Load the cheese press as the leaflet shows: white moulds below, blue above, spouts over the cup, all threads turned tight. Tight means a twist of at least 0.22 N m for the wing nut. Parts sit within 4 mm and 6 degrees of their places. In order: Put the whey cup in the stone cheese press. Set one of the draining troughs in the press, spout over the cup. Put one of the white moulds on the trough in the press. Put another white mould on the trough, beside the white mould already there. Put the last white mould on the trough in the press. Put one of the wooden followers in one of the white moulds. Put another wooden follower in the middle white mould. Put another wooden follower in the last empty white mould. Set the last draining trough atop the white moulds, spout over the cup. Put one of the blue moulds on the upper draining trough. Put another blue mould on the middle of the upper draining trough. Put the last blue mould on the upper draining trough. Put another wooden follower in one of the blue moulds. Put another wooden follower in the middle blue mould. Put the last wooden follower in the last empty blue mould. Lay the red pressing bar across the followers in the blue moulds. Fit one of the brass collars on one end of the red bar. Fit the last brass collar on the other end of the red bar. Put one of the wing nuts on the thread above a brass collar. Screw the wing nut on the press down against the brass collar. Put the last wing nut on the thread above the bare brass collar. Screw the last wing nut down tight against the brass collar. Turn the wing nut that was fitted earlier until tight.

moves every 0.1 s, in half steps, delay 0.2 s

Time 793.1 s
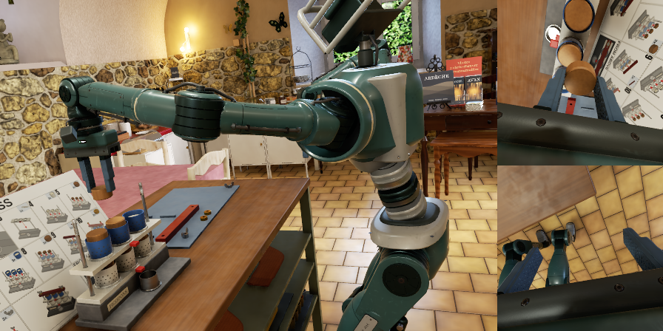C514 R544597625501600500550500587110e616513638 L409563459500600500403500525039e473523430

hold
hold
hold
hold
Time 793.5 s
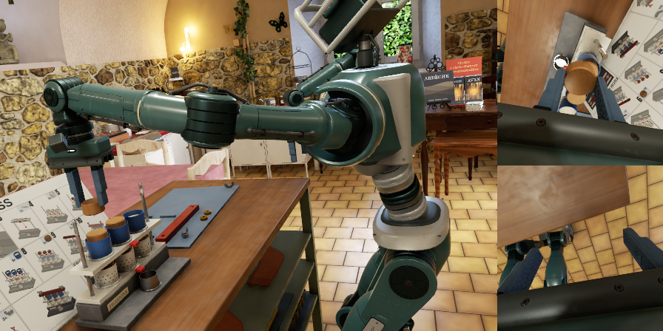C514 R534597617501600500543500590110e601513635 L412563441500600500401500517039e480524414

hold
hold
hold
L504502521
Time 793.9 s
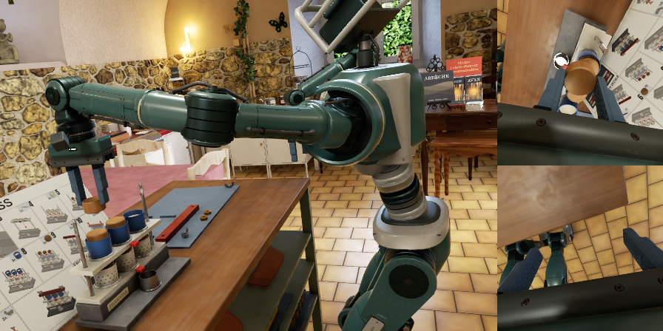C514 R534597618501600500544500590110e602513635 L412562443500600500402500518039e480523415

L507506544500502500500
L512514568500506500500
L515522582500508500500
L517532594500510500500
